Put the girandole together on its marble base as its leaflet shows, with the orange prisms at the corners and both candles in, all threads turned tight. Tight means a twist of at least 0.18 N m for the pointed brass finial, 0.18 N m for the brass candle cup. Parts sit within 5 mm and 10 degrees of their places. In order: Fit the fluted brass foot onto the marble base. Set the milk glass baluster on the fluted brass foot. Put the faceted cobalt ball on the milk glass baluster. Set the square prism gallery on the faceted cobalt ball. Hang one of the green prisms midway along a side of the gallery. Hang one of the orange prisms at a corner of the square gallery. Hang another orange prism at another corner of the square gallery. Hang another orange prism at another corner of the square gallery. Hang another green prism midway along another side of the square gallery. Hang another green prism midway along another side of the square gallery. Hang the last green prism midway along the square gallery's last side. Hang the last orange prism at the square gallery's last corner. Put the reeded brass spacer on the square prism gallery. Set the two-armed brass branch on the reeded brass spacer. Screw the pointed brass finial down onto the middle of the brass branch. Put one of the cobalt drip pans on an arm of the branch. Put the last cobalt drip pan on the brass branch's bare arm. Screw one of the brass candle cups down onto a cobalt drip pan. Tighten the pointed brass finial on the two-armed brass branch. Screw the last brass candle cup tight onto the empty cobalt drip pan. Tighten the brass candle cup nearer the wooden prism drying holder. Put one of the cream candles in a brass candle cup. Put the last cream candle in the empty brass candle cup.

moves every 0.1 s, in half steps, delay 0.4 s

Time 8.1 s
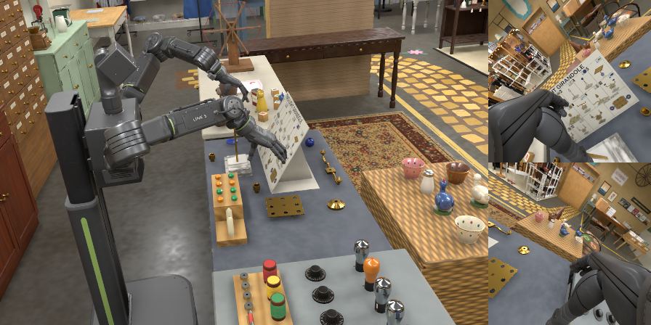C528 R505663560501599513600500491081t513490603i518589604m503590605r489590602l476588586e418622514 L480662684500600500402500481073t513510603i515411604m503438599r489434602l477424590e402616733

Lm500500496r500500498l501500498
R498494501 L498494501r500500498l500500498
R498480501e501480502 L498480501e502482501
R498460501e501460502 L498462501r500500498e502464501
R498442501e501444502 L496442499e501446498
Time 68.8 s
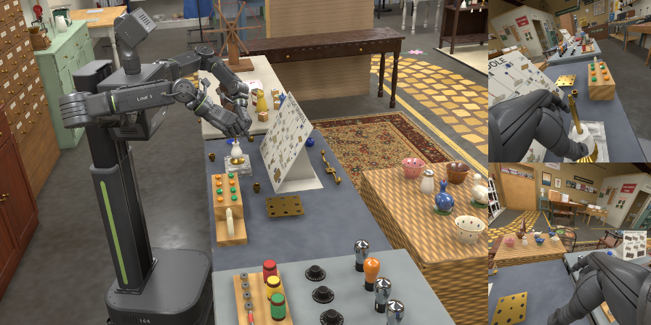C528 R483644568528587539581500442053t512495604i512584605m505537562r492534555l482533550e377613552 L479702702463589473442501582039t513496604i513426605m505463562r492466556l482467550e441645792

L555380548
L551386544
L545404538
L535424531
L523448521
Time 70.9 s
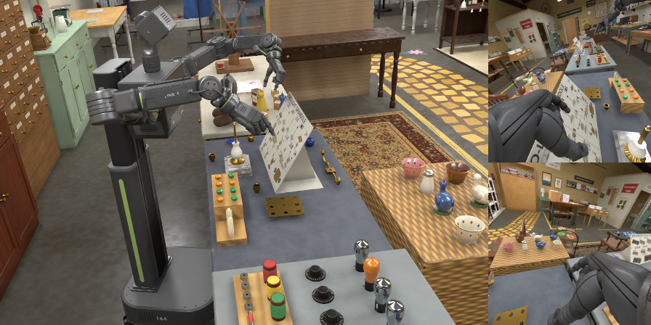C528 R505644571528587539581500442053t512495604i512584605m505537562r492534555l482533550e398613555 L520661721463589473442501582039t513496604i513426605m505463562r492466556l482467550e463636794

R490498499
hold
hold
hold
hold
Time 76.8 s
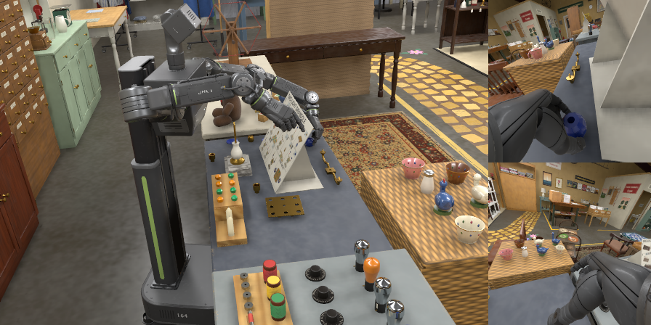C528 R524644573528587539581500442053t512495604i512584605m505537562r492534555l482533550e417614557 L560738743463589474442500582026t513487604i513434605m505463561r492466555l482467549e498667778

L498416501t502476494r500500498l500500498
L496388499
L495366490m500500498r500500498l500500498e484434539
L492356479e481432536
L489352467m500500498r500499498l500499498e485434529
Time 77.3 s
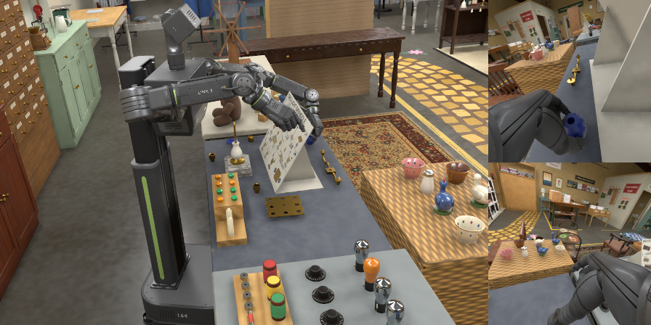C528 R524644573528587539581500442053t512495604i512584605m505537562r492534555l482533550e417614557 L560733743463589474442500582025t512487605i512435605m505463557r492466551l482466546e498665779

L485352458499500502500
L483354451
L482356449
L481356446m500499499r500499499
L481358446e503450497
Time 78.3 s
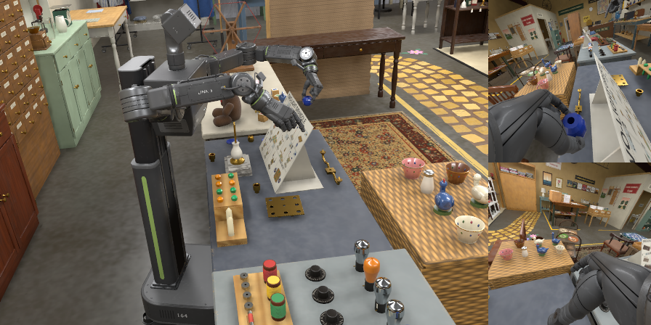C528 R524644573528587539581500442053t512495604i512584605m505537562r492534555l482533550e417614557 L556682730463589474442500582025t513486604i512435605m505462553r492465548l482465543e492643790

hold
hold
Lt501477494r499499499
hold
hold
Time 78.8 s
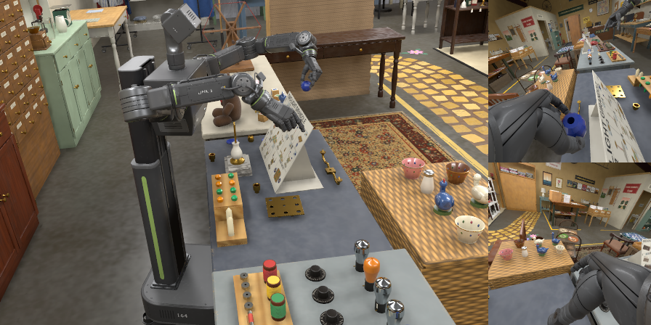C528 R524644573528587539581500442053t512495604i512584605m505537562r492534555l482533550e417613557 L554662722463589474442500582025t513486604i512435605m505462553r492465548l482465543e493637788

B498498502
B493492510
B487483520
L492494498 B480474531
B474466540
B468459548
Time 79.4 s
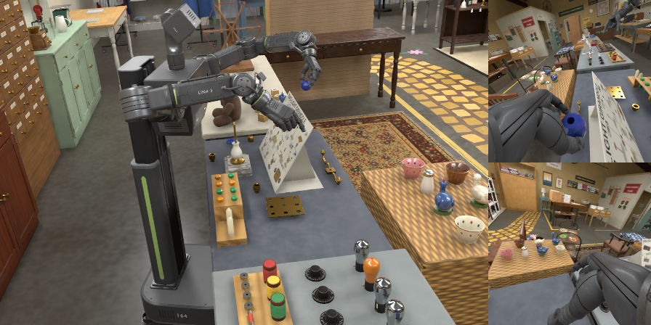C528 R524644573528588539582500442053t512495604i512584605m505537562r492534555l482533550e417613557 L553662722463589474442500581025t512487604i512435605m505462553r491464547l482465543e493636788

B465453554
B462449558
B461447561
B461447561
B462448560
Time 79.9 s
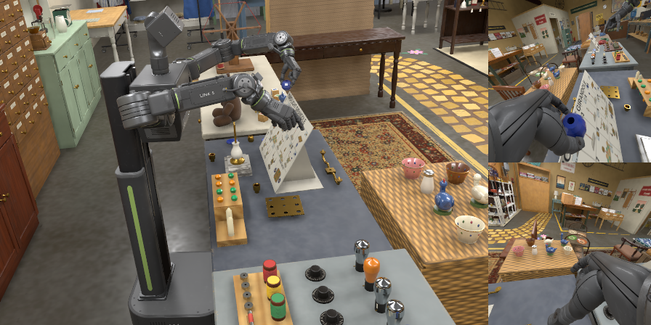C528 R522644575522588543589500454053t512495604i512584605m505537562r492534555l482533550e419614545 L530661726467589468431500572025t512487604i512435605m505462553r491464547l482465543e465636783

B464451556
B468456551
B472463543
B477471535
B483479525
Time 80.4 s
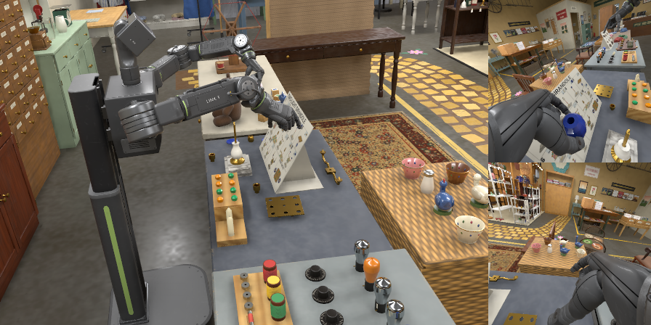C528 R520644575513587547596500474053t512495604i512584605m505537562r492534555l482533550e426613524 L497661725474589462418500557025t512487604i512435605m505462553r491464547l482465543e418636766

B490488515
hold
hold
hold
hold
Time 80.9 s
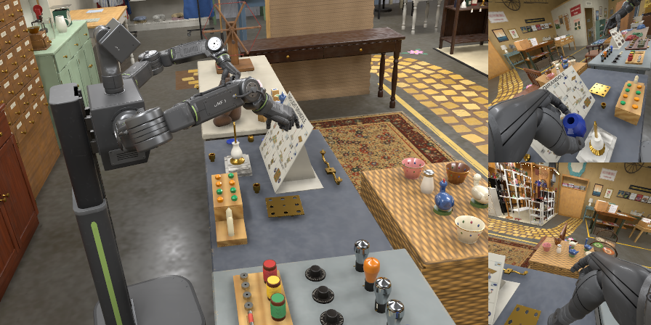C528 R519644575506587548599500488053t512495604i512584605m505537562r492534555l482533550e434613511 L473661720480589459410500544025t512487604i512435605m505462553r491464547l482465543e389636749

Lt500477494
hold
hold
hold
L501512484
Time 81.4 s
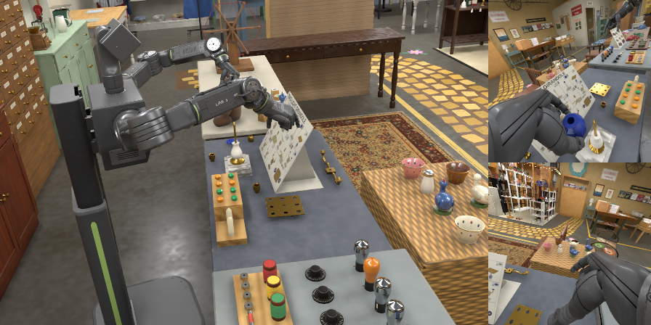C528 R519644576505588548599500489053t512495604i512584605m505537562r492534555l482533550e434613510 L472662721480589459410500543025t512487604i512435605m505462553r491464547l482465543e387636748

L505524462
L509544434
L515558415500498500500
L517570407t503477495
L515572413
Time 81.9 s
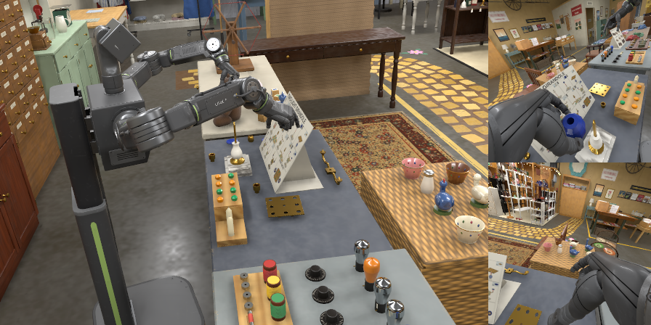C528 R519644576505587548599500489053t512495604i512584605m505537562r492534555l482533550e434613510 L472662720480589459410500543025t510487604i512435605m505462553r491464547l482465543e387636748

L509568436e518516495
L504558459
L499538481
L498520493
hold
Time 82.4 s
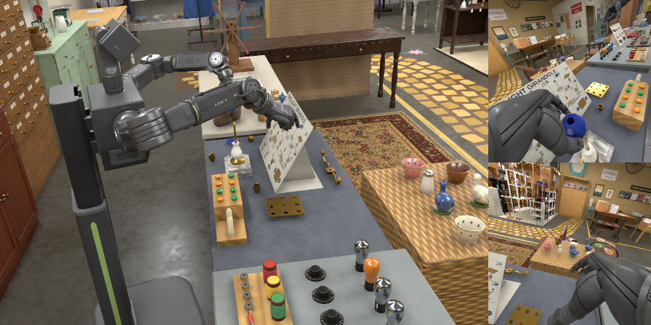C528 R519644576505587548599500489053t512495604i512584605m505537562r492534555l482533550e434613510 L476675704480589459409499542025t511487604i512435605m505462553r491464547l482465543e391640747

hold
hold
hold
L498512499
L499524498498498499500
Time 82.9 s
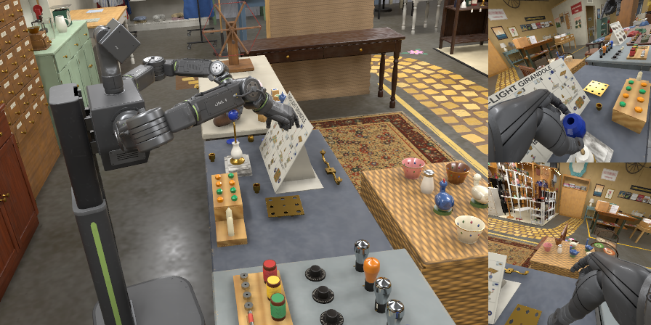C528 R519644576505587548599500489053t512495604i512584605m505537562r492534555l482533550e434613510 L476681700481589459409500542026t511487604i512435605m505462553r491464547l482465543e392642747

L499532498
L499532498t504476495
L498528499500500500500
L498524499
L498516499
hold
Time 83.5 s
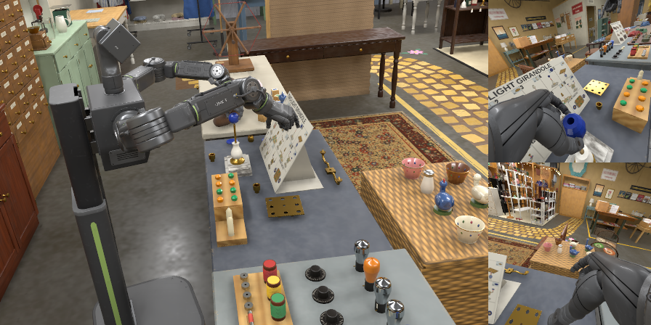C528 R519644576505587548599500489053t512495604i512584605m505537562r492534555l482533550e434613510 L476685700481589458409500541026t511487604i512435605m505462553r491464547l482465543e392643747

hold
hold
hold
L498516499
L498536499t501476494
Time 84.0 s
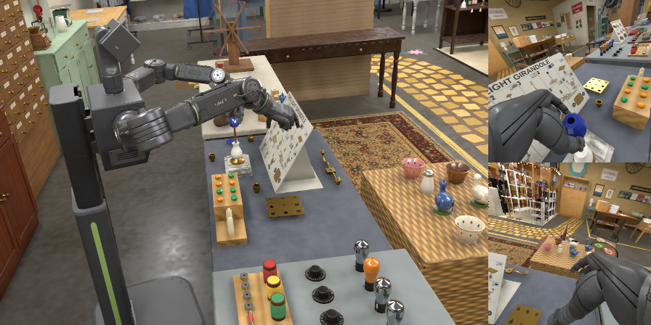C528 R519644576505587548599500489053t512495604i512584605m505537562r492534555l482533550e434613510 L477689700481589458409500541025t513487604i512435605m505462553r491464547l482465543e392645747

L498556499
L498566499
L498568499e507522496
L498566499
L498554501
L498544501
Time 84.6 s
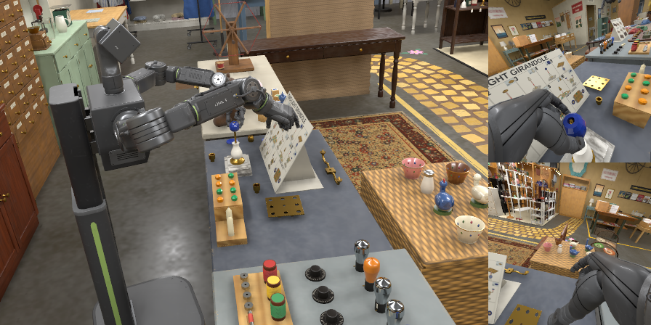C528 R519644576505587548599500489053t512495604i512584605m505537562r492534555l482533550e434613510 L477693700481589458409500541025t512487604i512435605m505462553r491464547l482465543e393647747

hold
L498512499
hold
hold
hold
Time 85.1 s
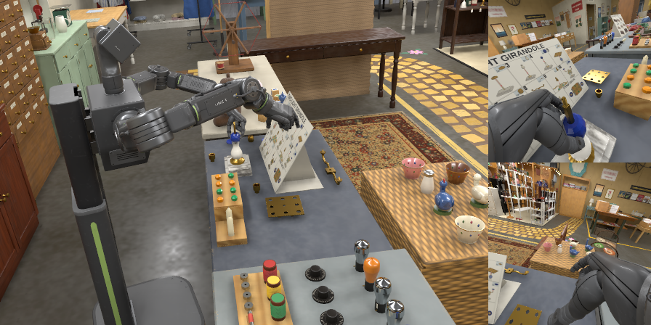C528 R519644576505587548599500489053t512495604i512584605m505537562r492534555l482533550e434614510 L477706700481589458409500542025t512487604i512435605m505462553r491464547l482465543e394651746

Lt501482497i503517497
L498500499t500494499i501506499
Lt500501500i500499500
Lt500501500i499499500
Lt500501500i499498500
Lt500502500i500498500
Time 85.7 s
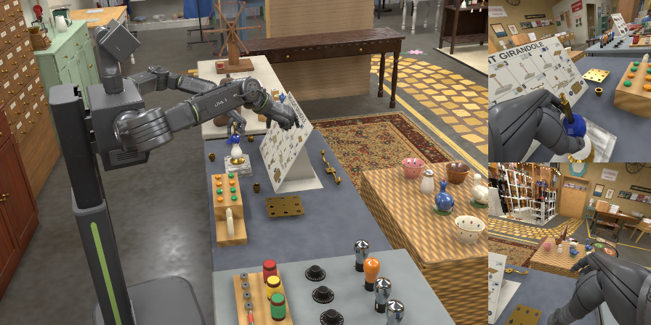C528 R519644576505587548599500489053t512495604i512584605m505537562r492534555l482533550e434614510 L477707700481589458409500541026t512487604i512435605m505462553r491464547l482465543e394652746

Lt500506500i500495500m500500501r500501501l500500501
Lt501508500i501493500m500501505l501502502
Lt501506500i501495500m500500505r500502505l500501504
Lt501502500m500500505r500501503l500501503
Lm500500505r500501506
Lm500501504l500500503
L498496501m500501503
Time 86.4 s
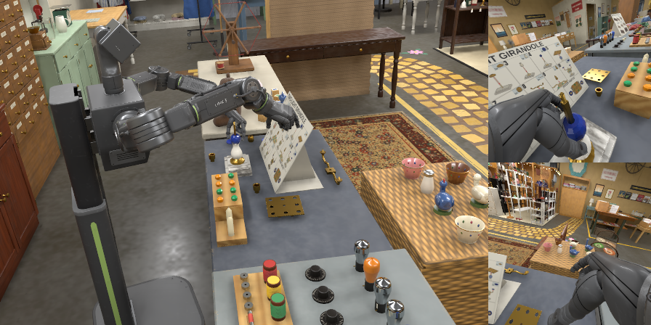C528 R519644576505587548599500489053t512495604i512584605m505537562r492534555l482533550e434614510 L477708700481589458409500541038t512495605i512427605m505463556r491465548l482466544e394652746

L498484499r500500502
L498470499l501500501
L498454499l501500501
L496446499
L496450501
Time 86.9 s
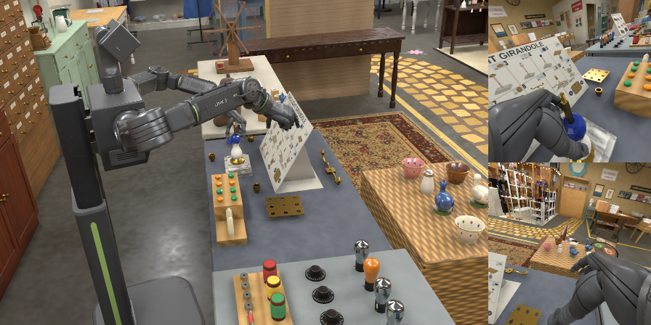C528 R519644576505587548599500489053t512495604i512584605m505537562r492534555l482533550e434614510 L477708700481589458409500541039t513496605i513426605m505463562r491466555l481467548e394652746

L498458501
L498472499
hold
L498494499
hold
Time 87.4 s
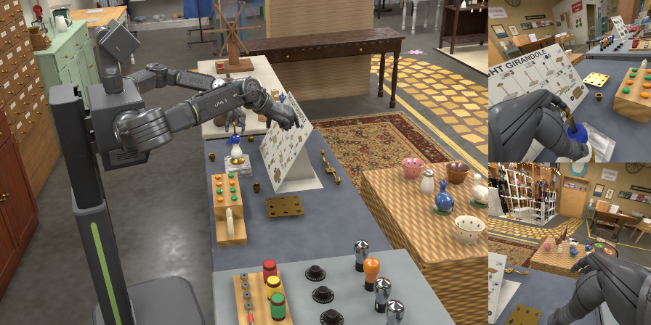C528 R519644576505587548599500489053t512495604i512584605m505537562r492534555l482533550e434614510 L476700700481589458409500541038t513496605i513426605m505464562r491466556l482467550e393649747

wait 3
Li500499500
Lt499503500i500495500
Lt499509500i500490500
Lt499513499i500487499
Lt500511498i500490498
hold
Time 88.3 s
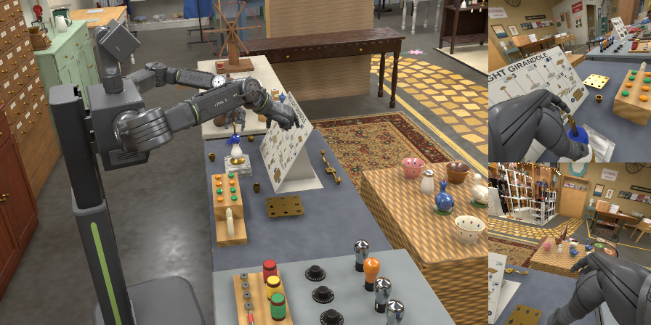C528 R519644576505587548599500489053t512495604i512584605m505537562r492534555l482533550e434614510 L477696700481589458409500541039t513496605i513426605m505464562r491466556l482467550e393648747

hold
hold
Lt500501500
hold
hold
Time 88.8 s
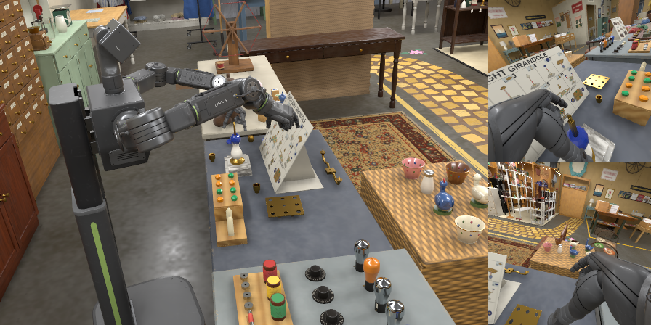C528 R519644576505587548599500489053t512495604i512584605m505537562r492534555l482533550e434614510 L476697700481589458409500541060t512510603i512411604m505464562r491466556l482467550e393648747

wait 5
L502478492t500496501i500504501
L508458479500496500500e511480497
L524452449500492500500t500497501i500503501e532468491
L538458415500486500500
L552472388500482500500
L559484371500480500500
L563492366501478498500e598468446
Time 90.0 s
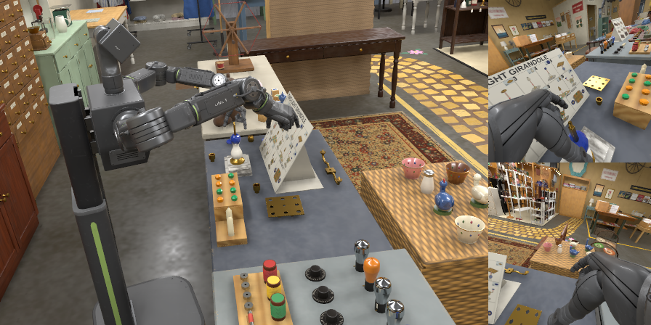C528 R519644576505587548599500489053t512495604i512584605m505537562r492534555l482533550e434613510 L477694699481589458409500541057t512508604i512414604m505464562r491466556l482467550e393647747

L564496362501478498500e600464436
L564496362501478498500e599460427
L564496361499478498500e603462412
L564498361499478498500e600464400
L564498361499478498500
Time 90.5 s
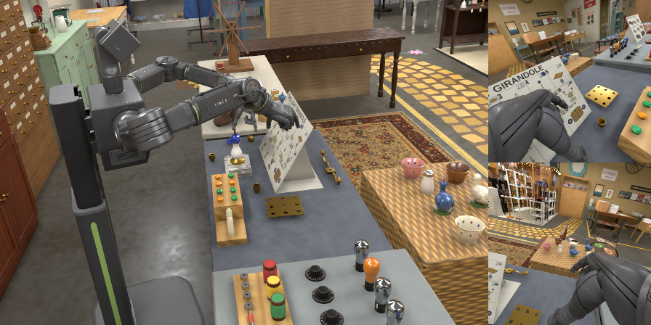C528 R519645576505587548599500489053t512495604i512584605m505537562r492534555l482533550e434613510 L489689676486589456404499529056t512507604i512415605m505463562r491466556l482467550e407641741

L564500362501478496500
L564504362501478496500
L563518366501478496500
L559538371501478498500e566528367
L553568386499480498500e554548374
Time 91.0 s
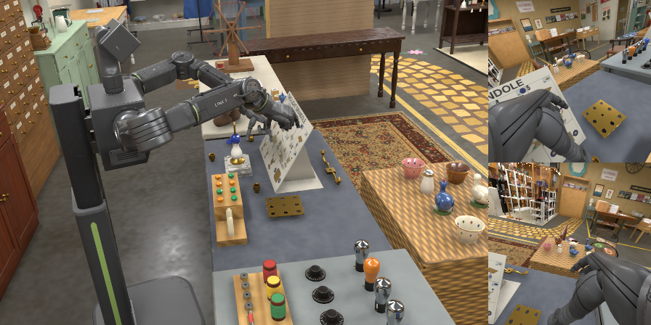C528 R519644576505587548599500489053t512495604i512584605m505537562r492534555l482533550e434613510 L503689648492589455401499515055t512507604i512415605m505463562r491466556l482467550e427634724

L544594402499482498500e542574385
L533618424499486498500e526610405
L525632445501490498500e508640423
L515636465501492498500e494650438
L508634479e481644444
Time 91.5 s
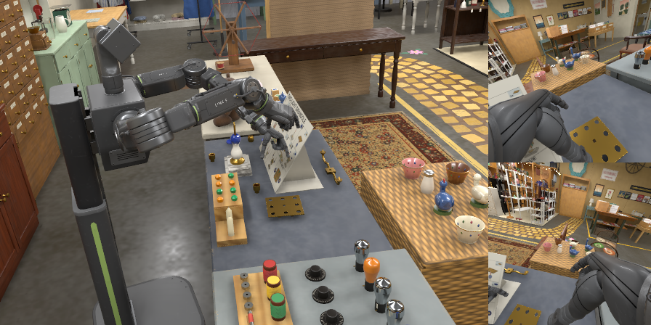C528 R519644576505587548599500489053t512495604i512584605m505537562r492534555l482533550e434613510 L515696623498589455400499501055t512507604i512415605m505463562r491466556l482467550e442636699

L503614490e474622455
L499588498501496498500e475590465
L498556501e482556476
hold
L497512503
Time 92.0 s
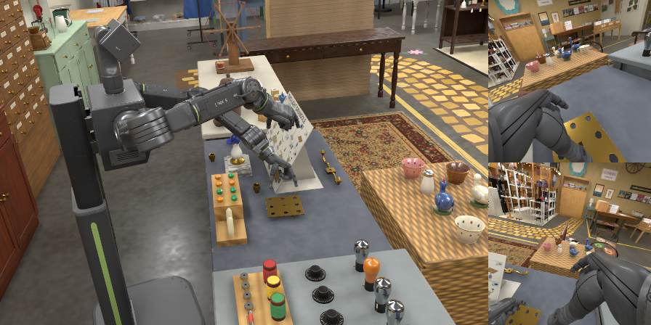C528 R519644576505587548599500489053t512495604i512584605m505537562r492534555l482533550e434613510 L520721613501589454400499496055t512507604i512415605m505463562r491466556l482467550e444660684

hold
hold
hold
hold
hold
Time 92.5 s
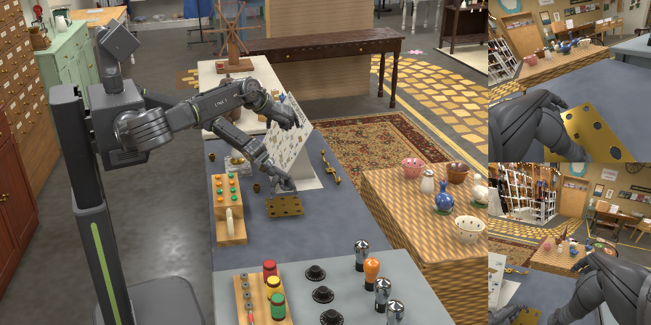C528 R519644576505587548599500489053t512495604i512584605m505537562r492534555l482533550e434613510 L520730613502589455400500495055t512507604i512415605m505463562r491466556l482467550e441672680

L497498503
hold
L495498503
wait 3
L497518503
L497538503e487534480
L495552503
L495552503
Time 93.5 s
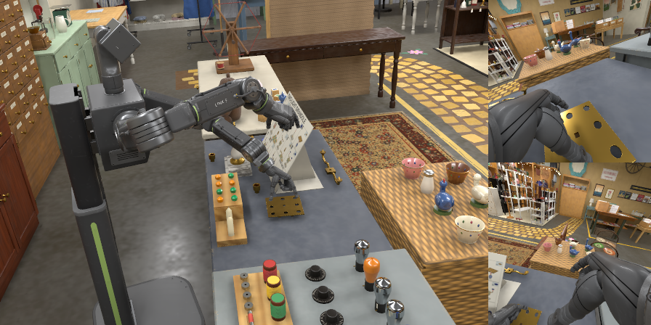C528 R519644576505587548599500489053t512495604i512584605m505537562r492534555l482533550e434613510 L520730613502589455400500495055t512507604i512415605m505463562r491466556l482467550e441672680

L496536501
hold
hold
hold
hold
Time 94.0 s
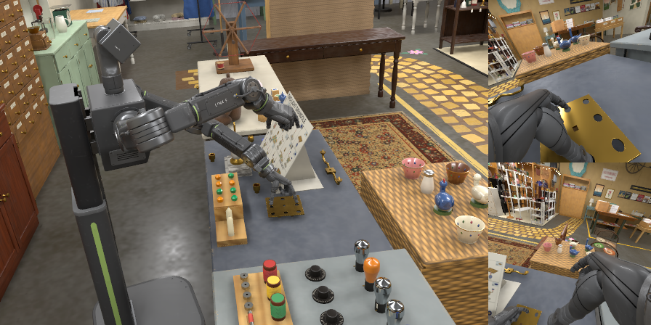C528 R519644576505587548599500489053t512495604i512584605m505537562r492534555l482533550e434613510 L520737613502589455400500495055t512507604i512415605m505463562r491466556l482467550e439677678

Lt499496500i500504500
Lt499493498i500507497
Lt499494497i500507496
Lt500494497i500502501
Lt501486503i501513504m500500499r500500499
Lt502476503i502527503m500500497r500500497l500500498
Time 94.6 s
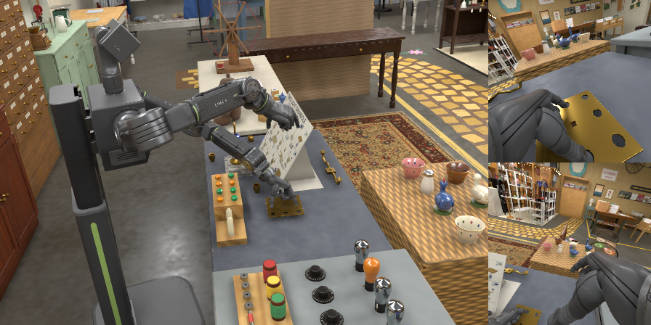C528 R519644576505587548599500489053t512495604i512584605m505537562r492534555l482533550e434613510 L520739613502589455400500495052t513505604i513417605m505463562r491466556l482467550e438678676

Lt502468501i502537498
Lt502467498m500500497l501500498
Lt502466497i502534496m500500497r500500498l501499498
L496500501t502466497r500500498
Lm500500497r500500498l500500498
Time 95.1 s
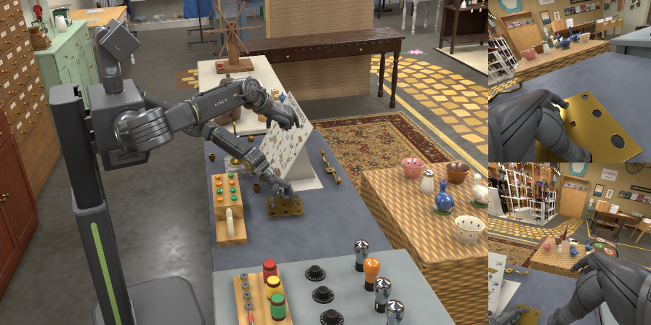C528 R519644576505587548599500489053t512495604i512584605m505537562r492534555l482533550e434613510 L520739613502589455400500495048t513502604i513419605m505463560r491466554l482467549e438678676

hold
Lm500500498r500500498l500500498
Lm500500498r500500498
hold
L498498501m500499498r500499498l500499499
hold
L498496501
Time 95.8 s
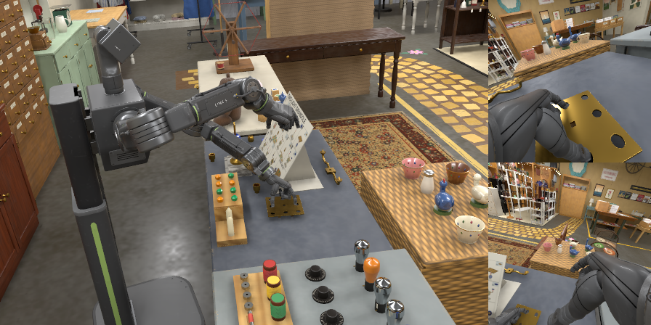C528 R519644576505587548599500489053t512495604i512584605m505537562r492534555l482533550e434613510 L520739613502589455400500495047t513501604i512419605m505463555r492467551l482466545e438678676

hold
L496494501
hold
L498492501
L498492501
L498490501
L498488501
L496486501
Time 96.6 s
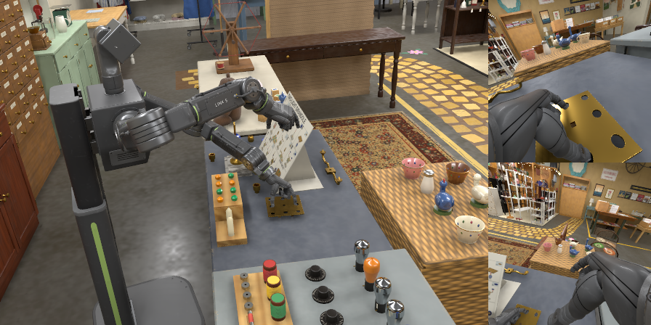C528 R519645576505587548599500489053t512495604i512584605m505537562r492534555l482533550e434613510 L520739613502589455400500495048t513501604i512419605m505462553r492466548l482465543e438678677

L496484501
L496484501
L498484501
hold
hold
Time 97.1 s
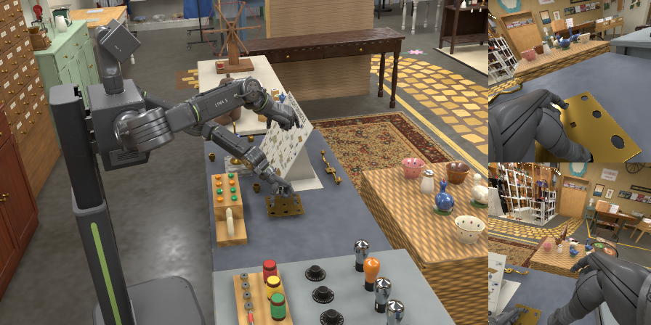C528 R519644576505587548599500489053t512495604i512584605m505537562r492534555l482533550e434613510 L520738613502589455400500495048t513501604i512419604m505462553r492466548l482465543e438678677

hold
hold
L496476501
L496452501
L497418503
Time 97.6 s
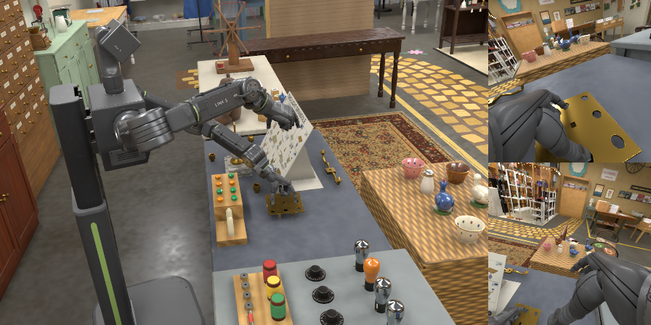C528 R519644576505587548599500489053t512495604i512584605m505537562r492534555l482533550e434613510 L520736613502589455400500495048t513501604i512419604m505462553r492466548l482465543e439677678

L497392503e517450534
L493374508e519440541
L489366517e514434552
L475372543e505440575
L462386570e490448597
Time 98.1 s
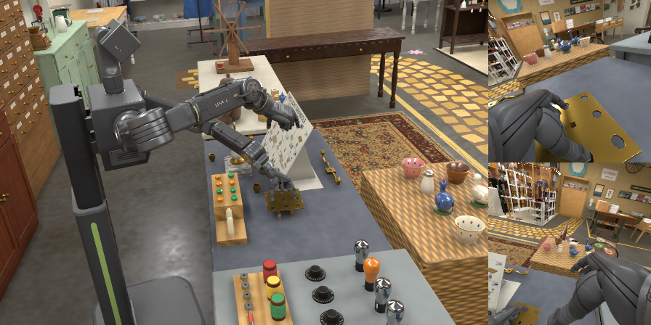C528 R519645576505587548599500489053t512495604i512584605m505537562r492534555l482533550e434613510 L520731613502589455400500495048t513501604i512419604m505462553r492466548l482465543e439675680

L451406594e478458610
L442424610e463468618
L437438619499500502500e452472619
L436448623e442474616
L436456625e433478612
